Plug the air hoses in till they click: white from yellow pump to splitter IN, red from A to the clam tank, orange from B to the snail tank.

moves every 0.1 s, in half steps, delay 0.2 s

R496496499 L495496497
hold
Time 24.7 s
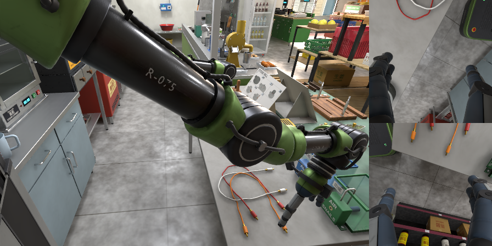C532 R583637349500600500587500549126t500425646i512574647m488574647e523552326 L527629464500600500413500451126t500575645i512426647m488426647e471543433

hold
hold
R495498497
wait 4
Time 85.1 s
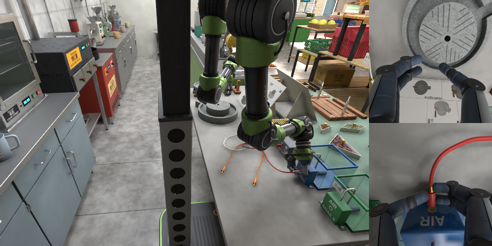C532 R629685433497600499486501599006t500489626i512511630m488513630e561605402 L570647585500600500490500599029t500524645i512478647m488478647e530608494

R530496502
R532498502
R530496502502500500500
hold
R508496500502500498500
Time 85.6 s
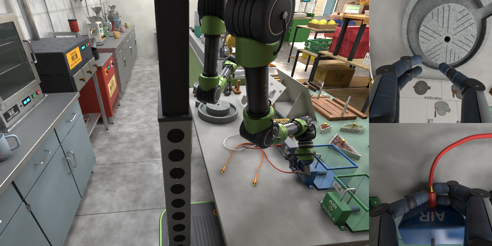C532 R632685434496600499486501599006t500489626i512511630m488513630e564604404 L569646584500600500490500599029t500524645i512478647m488478647e530608494

R498498500501500496500
R496498499
hold
hold
hold
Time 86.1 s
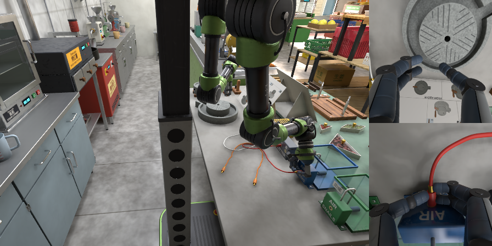C532 R632685434497600499485501599006t500489626i512511630m488513631e564605403 L570647584500600500490500599029t500524645i512478647m488478647e530608494

R498498498
hold
Rt500514491i500487492m500485491
Rt500504497i500496496m500494496
Rt500492502i500507500m500505499
Rt500487503i500511500m500509500
Rt500486504i500512501m500510500
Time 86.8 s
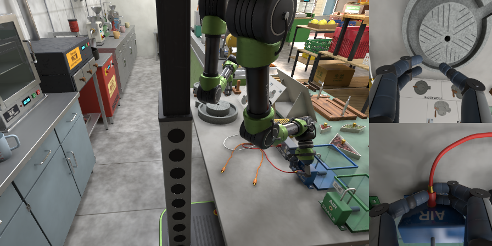C532 R632685434497600499485501599006t500489626i512512630m488514631e564605403 L570647585500600500490500599029t500524645i512478647m488478647e530608494

Rt500491503i500508501
Rt500497501i500503500m500503500
hold
R496488499i500499500m500499500
R494468499
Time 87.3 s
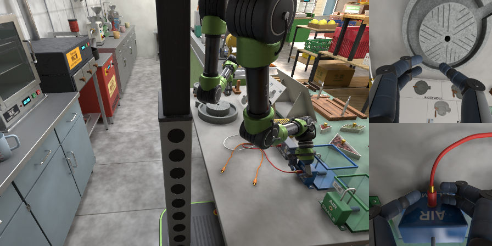C532 R632685433497600499485501599031t500475630i512523630m488524631e564605403 L570647584500600500490500599029t500524645i512478647m488478647e530608494

R474446497500504500500t500501500
R442430495500512500500
R407434498510526492500
R378456507522546480500
R365478514536568472500
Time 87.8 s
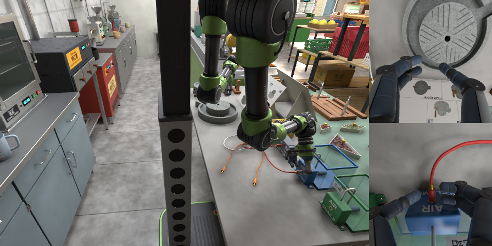C532 R629679433497600499487501599029t500476630i512522630m488523631e560606401 L570647585500600500490500599029t500524645i512478647m488478647e530608494

R360492517546590474500
R363498522548608485500
R365500522545622501500
R369500525533630517500
R368502527522632533500
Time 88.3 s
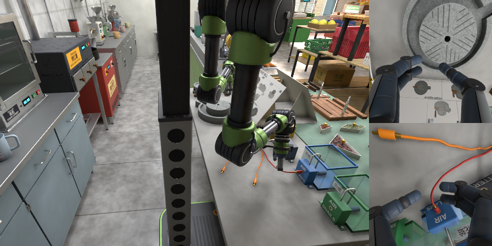C532 R604673437517597518531478592029t500476630i512522630m488523631e538608384 L570646584500600500490500599029t500524645i512478647m488478647e530608494

R370502529506626542500
R368502529490616549500
R369502531482604549500
R370504529479598543500
R372514528484596529500
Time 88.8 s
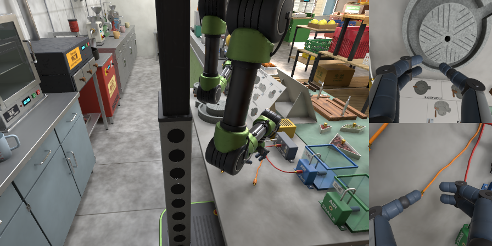C532 R579673442517598515592479532029t500476630i512522630m488523631e532606374 L570646584500600500490500599029t500524645i512478647m488478647e530608494

R377530525490594518500
R392542519498584510500
R417546516501566506500
R445538510503544505500
R471526504502524502500
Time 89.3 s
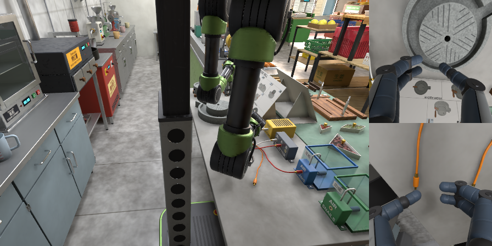C532 R555677448502600499595498470029t500476630i512522630m488523631e533605367 L570647584500600500490500599029t500524645i512478647m488478647e530608494

R487512502
R496504501
R498500500502502500500
hold
hold
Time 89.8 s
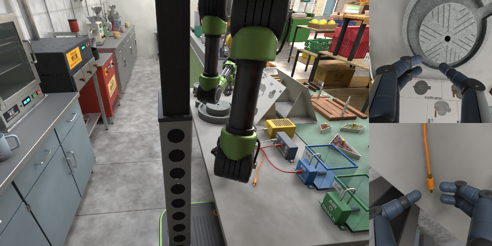C532 R548682449500600499588499453029t500476630i512522630m488523631e534604363 L570646584500600500490500599029t500524645i512478647m488478647e530608494

R500514500
R500530500t500503498i500498499m500498499
R502550502t500502500i500498500m500498500
R502560502t500504498i500497499m500497499
R500558502502498500500t500507497i500495498m500495498
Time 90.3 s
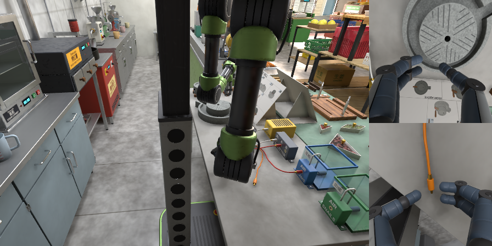C532 R548684449500600500588500452028t500477630i512522630m488523630e534604363 L570646584500600500490500599029t500524645i512478647m488478647e530608494

R500548500t500500501i500500501m500499501
R500530500i500501501
R500516500t500496502
Rm500501500
hold
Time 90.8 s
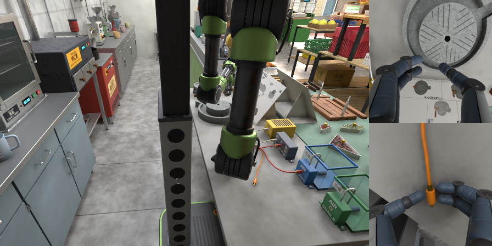C532 R549694450500600500588500453022t500480629i512519630m488519630e535605367 L570646584500600500490500599029t500524645i512478647m488478647e530608494

Rt500498501
hold
Rt500503501i500495500m500495500
hold
Rt500504501
Rt500504501i500495500m500495500
Rt500504501i500495500m500495500
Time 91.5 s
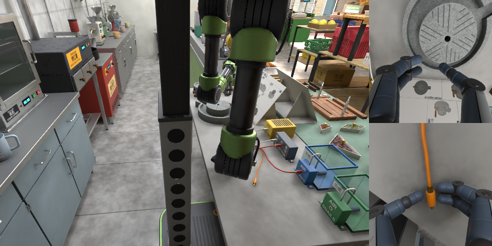C532 R548694450500600501588501453019t500481629i512517630m488517631e535605367 L570646584500600500490500599029t500524645i512478647m488478647e530608494

Rt500504501i500495500m500495500
Rt500499501i500495500m500501500
Rt500500501i500499500m500499499
Rt500508495i500495497m500493496
Rt500516489i500490493m500486492
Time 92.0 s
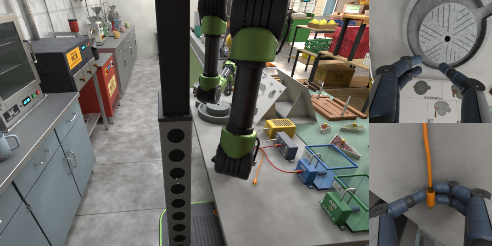C532 R548694450500600501588501453010t500486629i512512631m488513631e535605367 L570646584500600500490500599029t500524645i512478647m488478647e530608494

Rt500520484i500485490m500483490
Rt500519486m500483490
R500490498t500517488
R504472499
R512442502500498500500
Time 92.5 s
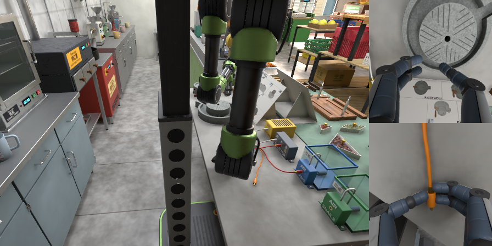C532 R549695450500600501588500453006t500489626i512511630m488513630e536605367 L570647584500600500490500599029t500524645i512478647m488478647e530608494

R521412506500494500500
R540406514498476498500
R565420521499448496500
R586448529497422493500
R597472533500406492500
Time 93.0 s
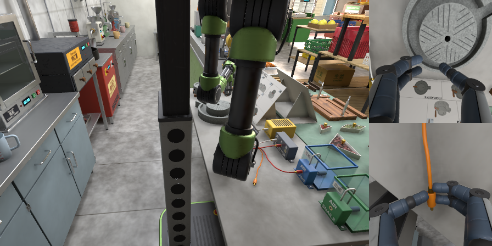C532 R552683451500600501590500456006t500489626i512511630m488513630e534605366 L570646584500600500490500599029t500524645i512478647m488478647e530608494

R599490534502402488500
R598498532508406481500
R596502529513406476500
R597504527518404471500
R596502529516400469500
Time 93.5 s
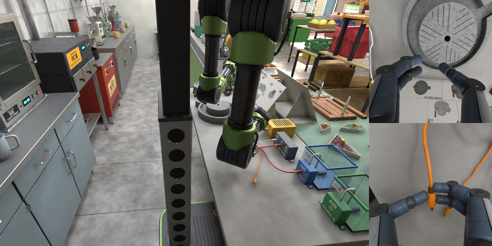C532 R570677457506600504599494512006t500489626i512511630m488513630e540608383 L570647585500600500490500599029t500524645i512478647m488478647e530608494

R596502529510396471500
R598502532503392476500
R600502532493390484500
R602504532485392495500
R604504533476396506500
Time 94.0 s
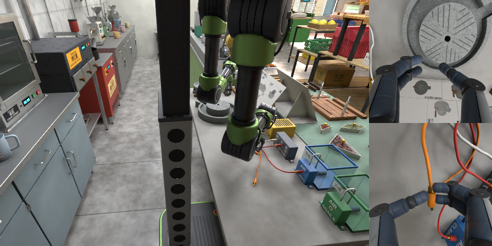C532 R590678463515596522567473570006t500489626i512511630m488513630e546608392 L570646584500600500490500599029t500524645i512478647m488478647e530608494

R604512531478406510500
R604524529484418509500
R592534520493438505500
R573536512498462502500
R546530505
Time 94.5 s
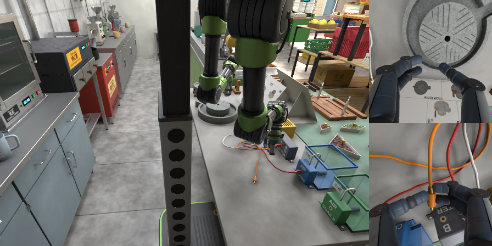C532 R610680470499599517507483598006t500489626i512511630m488513630e560604411 L570647585500600500490500599029t500524645i512478647m488478647e530608494

hold
hold
hold
R500500498500500498500
hold
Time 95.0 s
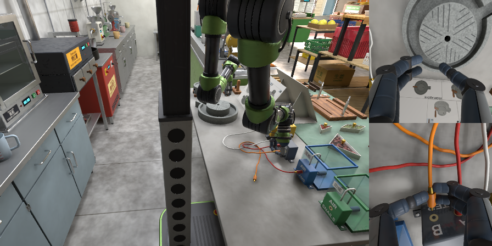C532 R620685472495599515491484598006t500489626i512511630m488513630e568600418 L570647584500600500490500599029t500524645i512478647m488478647e530608494

R502500498500498498500
R514498501500494498500
R526498501501490496500
R530498502
R524498501
R518498502
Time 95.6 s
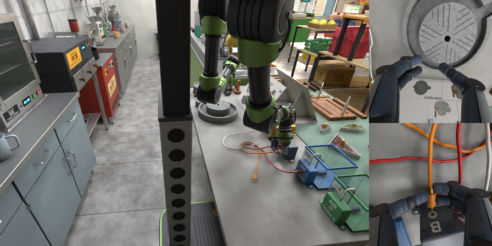C532 R622685472496599515487484598006t500489626i512511630m488513630e569600418 L570647584500600500490500599029t500524645i512478647m488478647e530608494

R516498501
R518498500
R524498501500498502500
R530496502
R532496502
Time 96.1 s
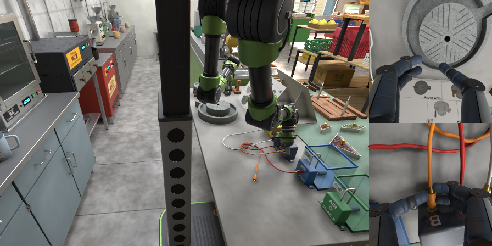C532 R626686472496599515486484598006t500489626i512511630m488513630e571598420 L570646585500600500490500599029t500524645i512478647m488478647e530608494

R530496502
R522498502
R510498502503502496500
R500498500
R496498499
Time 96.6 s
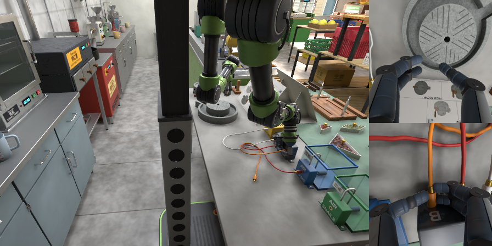C532 R628685472495599514485485598006t500489626i512511630m488513630e574596422 L569646585500600500490500599029t500524645i512478647m488478647e530608494

hold
hold
hold
hold
Rm500483490
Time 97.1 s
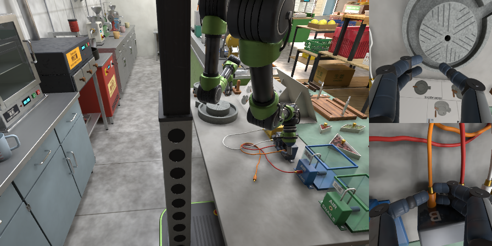C532 R628685473496599516485484598006t500489626i512511630m488513631e573598421 L570647585500600500490500599029t500524645i512478647m488478647e530608494

Rt500510494i500491494m500489493
Rt500498501i500502499m500500498
Rt500488504i500510501m500508500
Rt500487504i500512501m500510500
Rt500487503i500511501m500510500
Rt500494501i500505500m500505500
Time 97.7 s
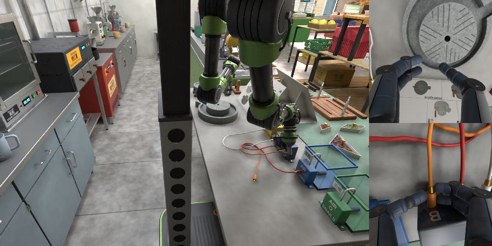C532 R628685473496599516485484598015t500484628i512516630m488517630e573598421 L570647585500600500490500599029t500524645i512478647m488478647e530608494

Rt500499500i500501500m500501500
R498496498
R496480497
R489458496
R463438491498508500500
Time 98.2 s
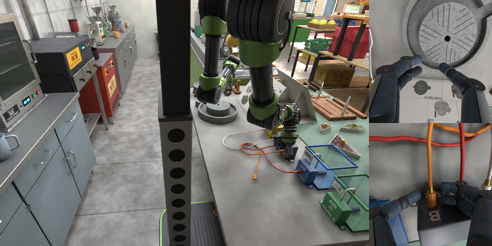C532 R628685473496599516485484598030t500476630i512523631m488523631e573598421 L570647585500600500490500599029t500524645i512478647m488478647e530608494

R437428479500518498500
R418444463505542493500
R414464448515566487500
R421486437521586486500
R427496435525598489500
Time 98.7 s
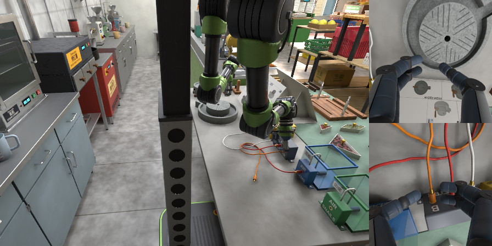C532 R619674470501599517498483599030t500476630i512523631m488523631e565602414 L570647585500600500490500599029t500524645i512478647m488478647e530608494

R431502435525606495500
R435502436522612504500
R435502436516616513500
R437502439510618520500
R437502439505614527500
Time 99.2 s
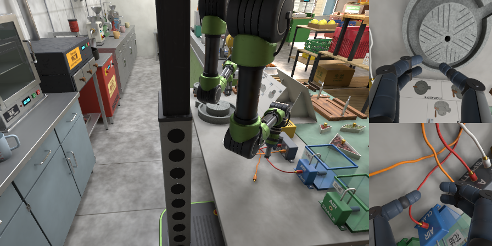C532 R605674458521595524559468574030t500476630i512523631m488523631e548608394 L570647584500600500490500599029t500524645i512478647m488478647e530608494

R439504439498612532500
R441508439491604537500
R442516442486598540500
R444530444486588538500
R449540447490580531500
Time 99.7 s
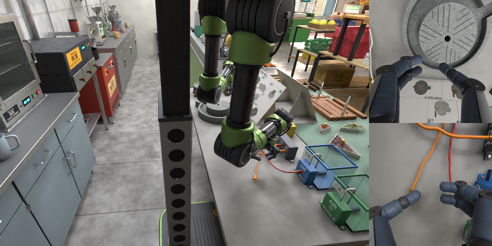C532 R593675445516598509598483510030t500476630i512523631m488523631e539608385 L570646584500600500490500599029t500524645i512478647m488478647e530608494

R458542457494566521500
R470534468498550512500
R480524480499530504500
R490512490
hold
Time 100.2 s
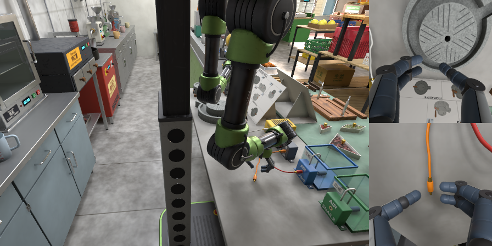C532 R585682437500600499593500463030t500476630i512523631m488523631e533607381 L570646584500600500490500599029t500524645i512478647m488478647e530608494

hold
R500500500502500500500
hold
hold
hold
R498512498t500502499i500499499m500499499
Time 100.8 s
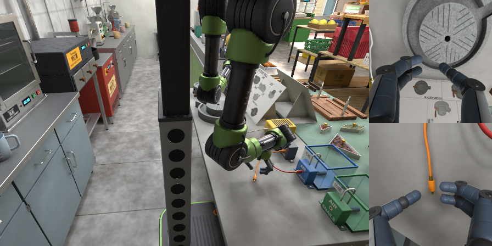C532 R584683436500600500591500460030t500476630i512523631m488523631e532607380 L570647584500600500490500599029t500524645i512478647m488478647e530608494

R499526496t500506497i500496498m500496498
R499546496t500502499i500498499m500498499
R499558494t500506498i500495499m500496499
R499556496500498498500t500500501i500500501m500500501
R499546496t500504499i500497500m500497500
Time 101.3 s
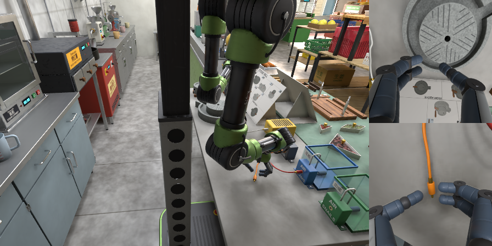C532 R584687436500600500591500460024t500480628i512520629m488520629e532607381 L570646584500600500490500599029t500524645i512478647m488478647e530608494

R500528498t500497502i500502501m500501501
Rm500501501
Ri500502501
R498502500
hold
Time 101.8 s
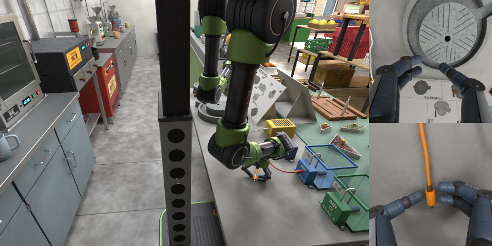C532 R584694435500600500592500460022t500480628i512520630m488520630e534607382 L570646584500600500490500599029t500524645i512478647m488478647e530608494

Rt500497502
Rt500503501i500495500m500495500
hold
Rt500504501i500495500m500495500
Rt500504501i500495500m500495500
Rt500504501i500495500m500495500
Rt500504501i500495500m500495500
Rt500499501i500495500m500500499
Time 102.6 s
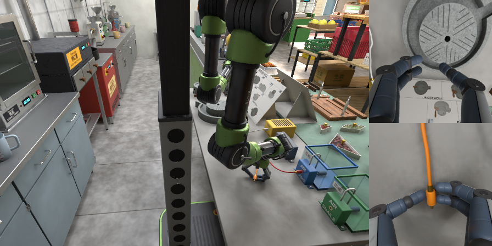C532 R584694435500600500592500460014t500484629i512515631m488515631e534607382 L570647584500600500490500599029t500524645i512478647m488478647e530608494

Rt500503498i500497498m500497498
Rt500511493i500492495m500490495
Rt500518487i500487491m500484491
R501490496t500519486i500485490m500483490
R501468494
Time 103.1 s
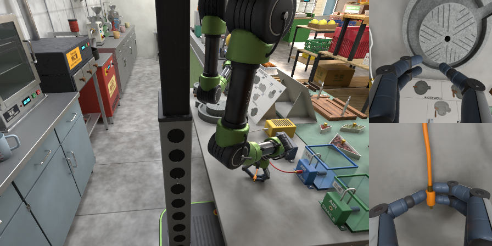C532 R584695435500600500592500460008t500486628i512511630m488513630e534607382 L570647584500600500490500599029t500524645i512478647m488478647e530608494

R509438485500496500500
R517406477500490500500
R531402457502472490500
R543422435507450475500
R553454419507426463500
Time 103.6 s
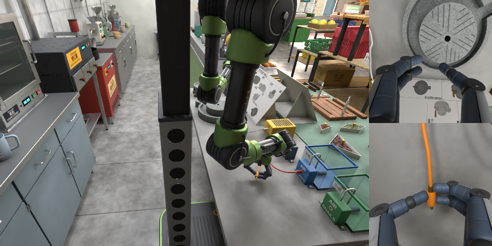C532 R585687434500600500592500462006t500489626i512511630m488513630e532607381 L570646584500600500490500599029t500524645i512478647m488478647e530608494

R559480410502406458500
R559494408493390462500
R561500406483378472500
R563502408476374487500
R565502409469376502500
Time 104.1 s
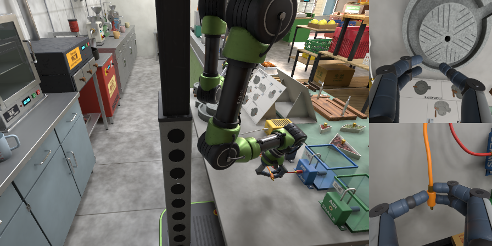C532 R596677419520598509597479509006t500489626i512511630m488513630e525605380 L570646584500600500490500599029t500524645i512478647m488478647e530608494

R567502409467384520500
R569504408469396535500
R569502408473402535500
R567502407479402524500
R570510412487402514500
